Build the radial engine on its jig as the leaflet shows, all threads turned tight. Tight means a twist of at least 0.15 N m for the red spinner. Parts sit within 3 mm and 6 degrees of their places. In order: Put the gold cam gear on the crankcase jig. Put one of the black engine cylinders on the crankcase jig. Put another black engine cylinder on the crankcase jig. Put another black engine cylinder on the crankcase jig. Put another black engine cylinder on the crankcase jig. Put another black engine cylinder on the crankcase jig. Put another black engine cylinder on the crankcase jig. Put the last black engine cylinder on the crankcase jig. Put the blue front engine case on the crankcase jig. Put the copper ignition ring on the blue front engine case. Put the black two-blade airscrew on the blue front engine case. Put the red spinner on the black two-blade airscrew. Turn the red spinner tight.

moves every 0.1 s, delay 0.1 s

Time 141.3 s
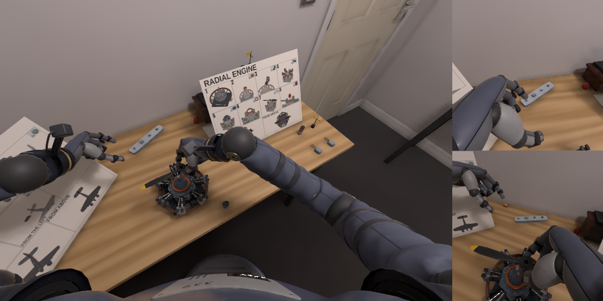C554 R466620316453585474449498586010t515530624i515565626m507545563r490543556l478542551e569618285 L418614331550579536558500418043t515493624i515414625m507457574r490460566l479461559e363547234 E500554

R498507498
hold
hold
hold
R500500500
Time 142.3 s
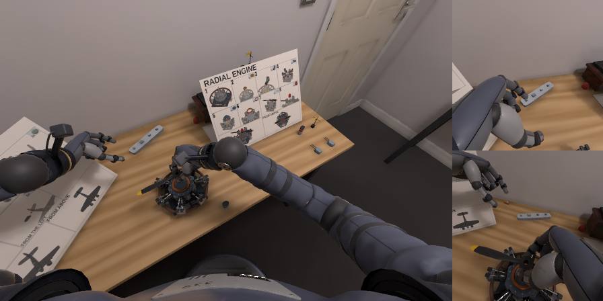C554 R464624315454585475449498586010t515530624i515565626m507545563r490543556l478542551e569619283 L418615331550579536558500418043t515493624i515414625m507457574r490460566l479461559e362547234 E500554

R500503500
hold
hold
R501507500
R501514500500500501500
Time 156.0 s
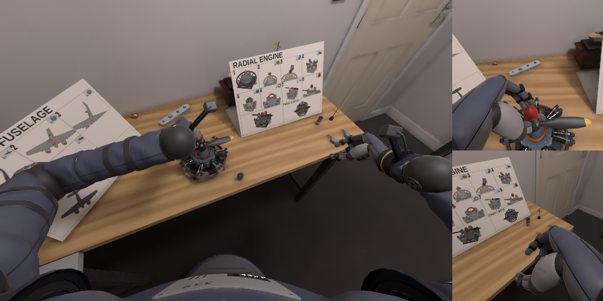C554 R583615331449579535557500582021t515522624i515572625m507543574r490540566l479539560e628592222 L478621346534588532567502425021t515472624i524437626m507435625r490457557l479458552e402596292 E500554

hold
L500500500
hold
hold
L500500500503500499500
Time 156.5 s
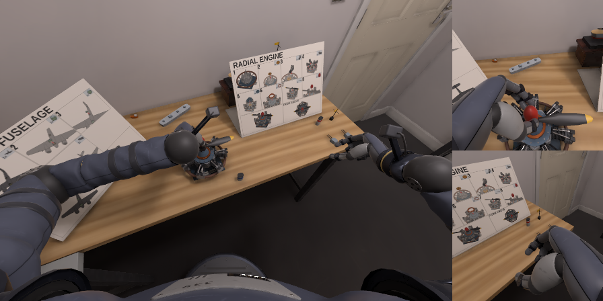C554 R583615331449579535557500582021t515522624i515572625m507543574r490540566l479539560e628592222 L479622346534588532567502426021t515472624i524437626m507435625r490457557l479458552e403596291 E500554

L500501500505500499500e497500498
L500504499504500499500
L500505500
L500506500
L500506500
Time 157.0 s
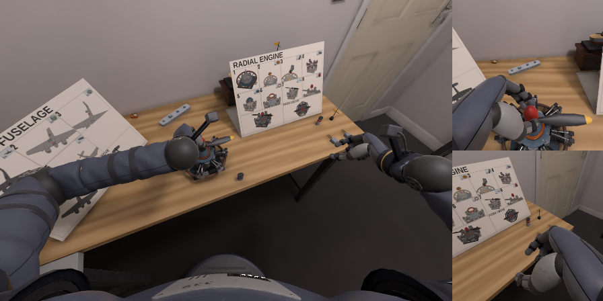C554 R583615331449579535557500582021t515522624i515572625m507543574r490540566l479539560e628592222 L479624346535586537567505426021t515472624i524437626m507435625r490457557l479458552e402597290 E500554

hold
L500501500
hold
hold
L500501501500513500500
L499502502500527500500e467479487
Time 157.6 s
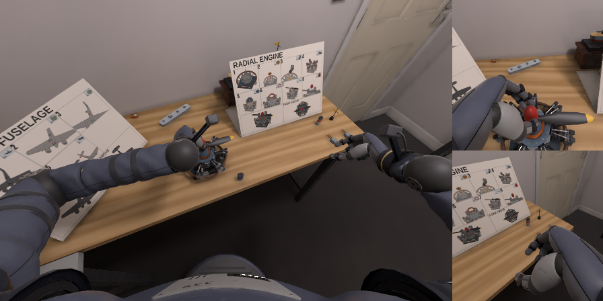C554 R583615331449579535557500582021t515522624i515572625m507543574r490540566l479539560e628592222 L479625346536586536565505424021t515472624i524437625m507435625r490457557l479458552e399596289 E500554

L498502503499538500500t500492498
L499502504499544500500t500490498i499505499r500500499
L500502503499542500500i499506499m500504499l500500499
L501502503500537499500e482467498
L501502502500534499500i499506498
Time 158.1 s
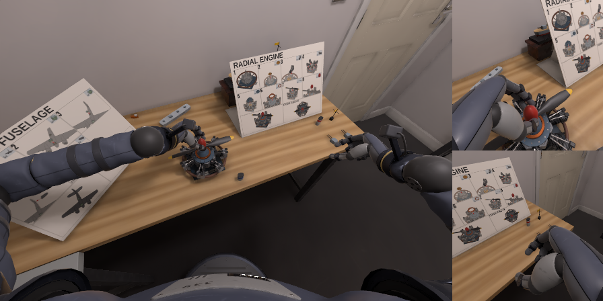C554 R583615331450579535557500582021t515522624i515572625m507543574r490540566l479539560e628592222 L479625346550587503499504400021t515472624i524437626m507435625r490457557l478458552e382579283 E500554

L501502502499531500500
L502502502499527500500
L502502502500525500500
L502502502500525500500e510505510
L502502502500528500500
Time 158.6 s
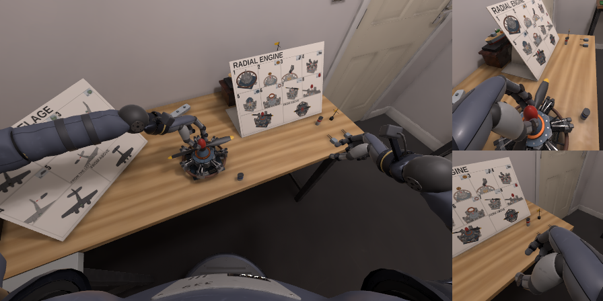C554 R583615331450579535557500582021t515522624i515572625m507543574r490540566l479539560e628592222 L479625347545587477448504415021t515472624i524437625m507436625r490457556l478458551e384570289 E500554

L503502502499534500500
L504502502499538500500
L505501501499543500500
L505501500500549500500
L506501500500552500500
